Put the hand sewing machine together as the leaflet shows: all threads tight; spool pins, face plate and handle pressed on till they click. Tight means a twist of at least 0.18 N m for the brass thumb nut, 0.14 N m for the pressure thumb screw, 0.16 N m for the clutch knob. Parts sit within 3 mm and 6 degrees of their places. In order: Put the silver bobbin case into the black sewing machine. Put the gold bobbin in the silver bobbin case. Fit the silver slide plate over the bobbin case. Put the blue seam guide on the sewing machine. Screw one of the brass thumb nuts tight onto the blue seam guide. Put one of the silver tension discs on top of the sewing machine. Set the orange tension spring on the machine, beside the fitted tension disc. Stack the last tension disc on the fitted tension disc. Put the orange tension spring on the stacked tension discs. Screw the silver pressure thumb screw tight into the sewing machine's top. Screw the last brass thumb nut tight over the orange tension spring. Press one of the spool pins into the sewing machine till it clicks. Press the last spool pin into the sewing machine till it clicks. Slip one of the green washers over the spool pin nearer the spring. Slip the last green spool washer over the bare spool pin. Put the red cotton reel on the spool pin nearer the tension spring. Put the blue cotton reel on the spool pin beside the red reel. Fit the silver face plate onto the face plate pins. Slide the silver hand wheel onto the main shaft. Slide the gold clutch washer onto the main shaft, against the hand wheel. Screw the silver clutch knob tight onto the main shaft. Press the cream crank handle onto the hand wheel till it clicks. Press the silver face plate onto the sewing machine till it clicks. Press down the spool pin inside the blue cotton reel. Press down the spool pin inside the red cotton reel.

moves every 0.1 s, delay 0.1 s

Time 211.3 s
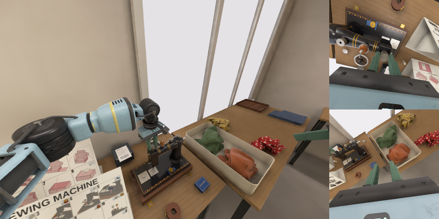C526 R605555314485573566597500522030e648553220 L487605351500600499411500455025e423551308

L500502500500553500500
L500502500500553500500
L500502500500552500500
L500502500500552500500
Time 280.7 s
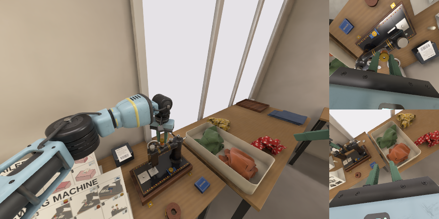C526 R605555314485573566597500522030e648553220 L499602359499600500412499547025e441550309

L500500500500511500500
L500500500500502500500
hold
hold
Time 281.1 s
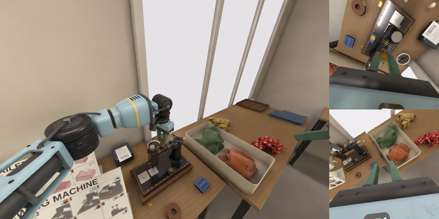C526 R605555314485573566597500522030e648553220 L499602359499600500422499563023e441550309

hold
L500500500500501500510
L500500500500501500508
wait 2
L499495500
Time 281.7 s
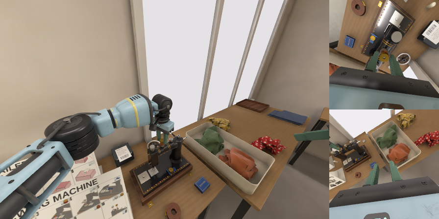C526 R605555314485573566597500522030e648553220 L499602359499600500423499563031e441550309

L498485498500499500500
L490478491
L477477481500498500500
L464479472500496500487
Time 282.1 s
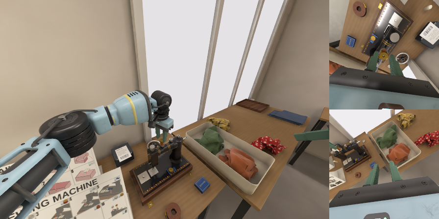C526 R605555314485573566597500522030e647553220 L496596356499600500422499562031e433545308

L457480466500495500500e442488489
L455483463499494500500e442489485
L454484461499494500500
L454487460499493500500
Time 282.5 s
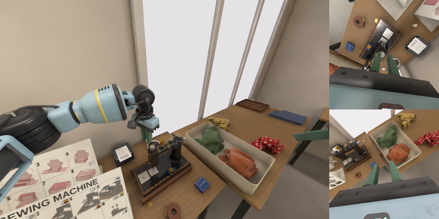C526 R605555314485573566597500522030e648553220 L477587342499600501417499556018e408541302

L453487460499492500500
L453490460499491500500
L453491459499490500500
L453493459499489501500
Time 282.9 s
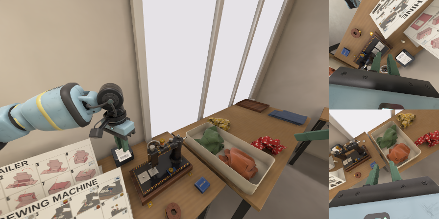C526 R605555314485573566597500522030e648553220 L459583326499600501412499547018e391540293

L453495459499488501500e458500457
L453496459499487500500e459501451
L453497459499486500500
L453500459499484500500
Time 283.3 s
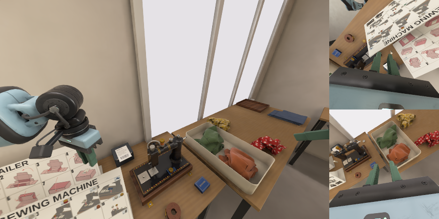C526 R605555314485573566597500522030e648553220 L436580307499600500404499528018e367542268

L453501459500483500500
L453504458500482501500
L453505459499480501500
L453507459499479500500
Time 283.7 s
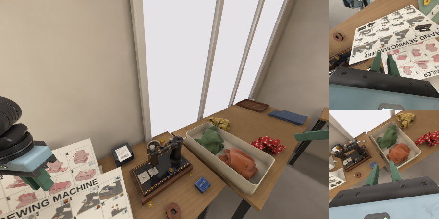C526 R605555314485573566597500522030e648553220 L417581291499600501400499505018e358547247

L453509459500478500500
L453512460500478500500
L454514461499477500500e513512423
L454515462499476500500e521497423
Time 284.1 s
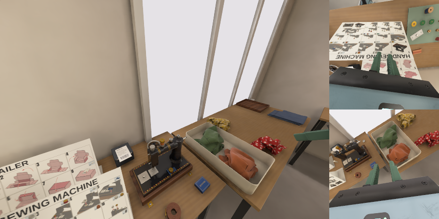C526 R605555314485573566597500522030e648553220 L397585273499600501404499473018e356555213

L454516463500475501500e529480427
L454518463500475501500e532482437
L454520463500475501500
L454522465500474501500
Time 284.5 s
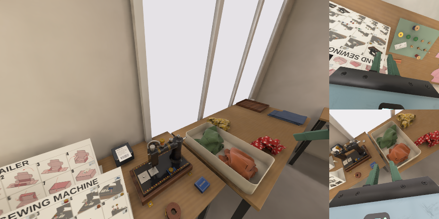C526 R605556314485573566597500522030e647553220 L374594255500600500424500435018e370550176

L454525466500473500500e524504471
L455527467501473500500e519507479
L455528469501474501500e514508485
L455529470500474501500e509508492
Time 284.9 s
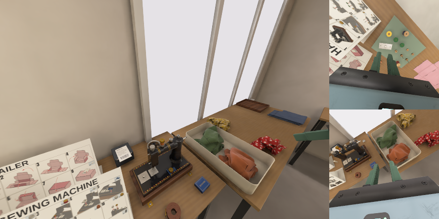C526 R605555314485573566597500522030e648553220 L353605240500600500456500410018e379553166

L455531472500473500500e504509497
L455533474500473500500e499512501
L455534475500473500500e495514505
L456535476500474500500e492514509
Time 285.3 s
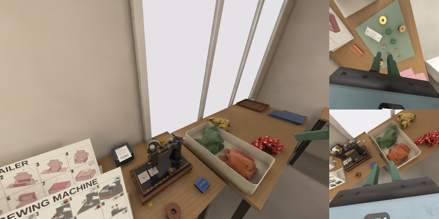C526 R605555314485573566597500522030e648553220 L333619227500600500496500400018e379557166

L456535478500474501500e489516513
L456536480500474501500e486518517
L457537483500474500500e484519522
L463534487500478500500
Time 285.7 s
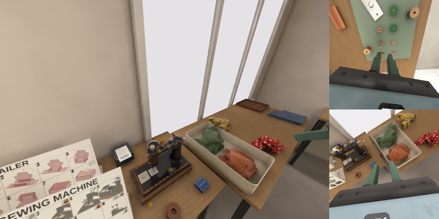C526 R605556314485573566597500522030e648553220 L314635217500600500535500406018e374565173

L474527492500483501500
L485517497500489501500
L494507502
hold
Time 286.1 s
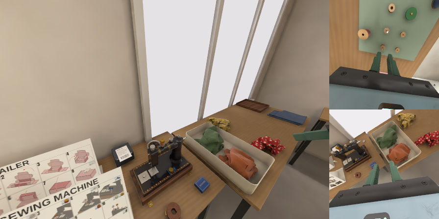C526 R605556314485573566597500522030e648553220 L304645213500600499555499417018e370569179

hold
hold
hold
hold
L500500501
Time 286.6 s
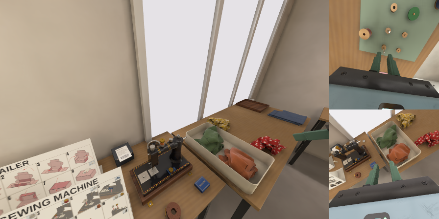C526 R605556314485573566597500522030e648553220 L304645214500600500555500417018e370569179

hold
L500500501
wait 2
L500508501
L500517501501500500500
L500519501
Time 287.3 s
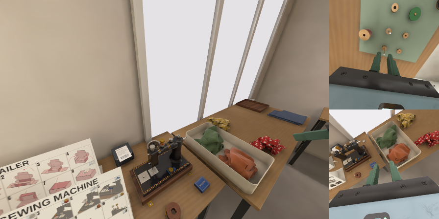C526 R605556314485573566597500522030e647553220 L304649214500600500555500417018e370571181

L500516500
L501511500e502509502
L501505500e501506501
L500501500
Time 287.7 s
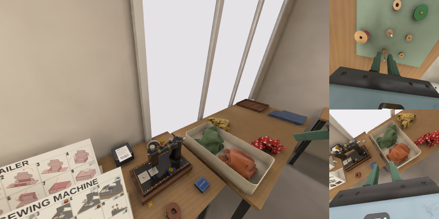C526 R605556314485573566597500522030e648553220 L304653214500600501555500417018e370573181

L500500500500500500482
hold
hold
hold
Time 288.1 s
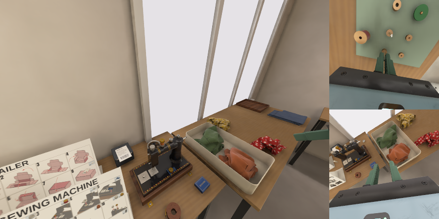C526 R605555314485573566597500522030e648553220 L304654214500600501555500417003e370573181

hold
hold
L499490500
L500480501
L503477503
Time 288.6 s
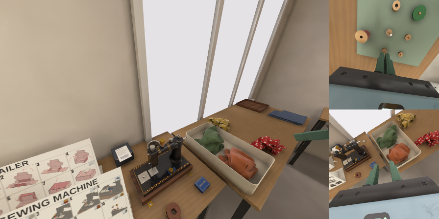C526 R605555314485573566597500522030e648553220 L304649214500600500555500417003e370571180

L507476506
L514471511500501500500e507488487
L521465515500502500500e509487485
L529459520500503500500e509484484
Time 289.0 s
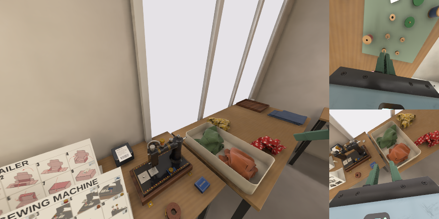C526 R605555314485573566597500522030e648553220 L310636219499600501554501416003e373565175

L535456523500503499500e509482486
L538457525500503499500e508484488
L540460526500503499500e506486492
L542461527500503499500e504488494
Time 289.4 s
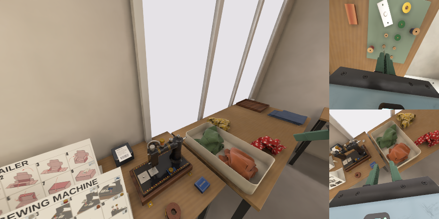C526 R605555314485573566597500522030e648553220 L327618229499600500550501413003e376558169

L544463527500504499500e502490498
L545465528500504499500e499491501
L546467528500504499500e495492505
L547469529500504499500e492493508
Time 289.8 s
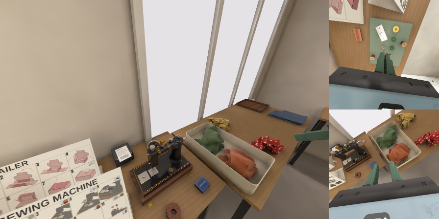C526 R605555314485573566597500522030e648553220 L344603239499600500545500411003e377554168

L548471530500504499500e488494514
L549473530500505499500e484494519
L550474531500506499500e482483523
L551476531500506499500e481475529
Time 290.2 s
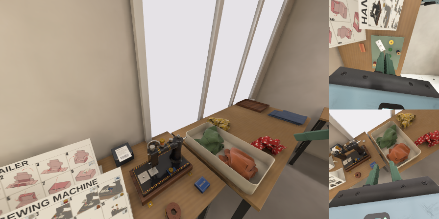C526 R605555314485573566597500522030e648553220 L368589253499600500538500407003e370549177

L552479532500506499500e480476536
L553481533501507498500
L553483532500508498500
L550485531500508499500
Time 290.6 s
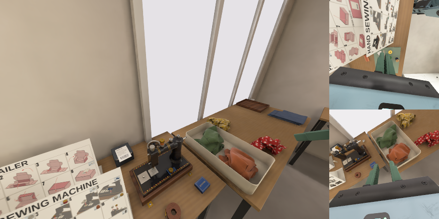C526 R605555314485573566597500522030e647553220 L391580266499600500528500404003e360542197

L548488530500507499500e479515578
L548490530500508498500
L548491531500509499500
L550493532500509499500e510514592
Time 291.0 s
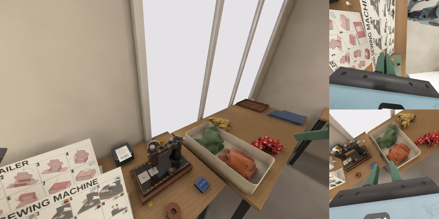C526 R605555314485573566598500522030e648553220 L412576279499600500516500401003e355549235

L552494534500510499500e522507588
L552495535500511500500e529496578
L553498536500512500500e533485566
L553501536500513499500e534476552
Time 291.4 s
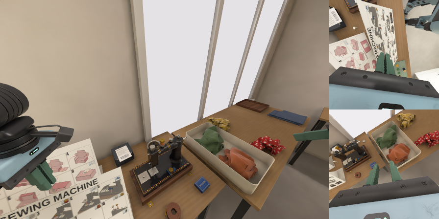C526 R605556314485573566598500522030e648553220 L434574294499600499500499400003e367548270

L552503537501513499500e536475545
L549505538501513499500e539485542
L549509539501514499500e543496541
L548510541501515499500e543492534
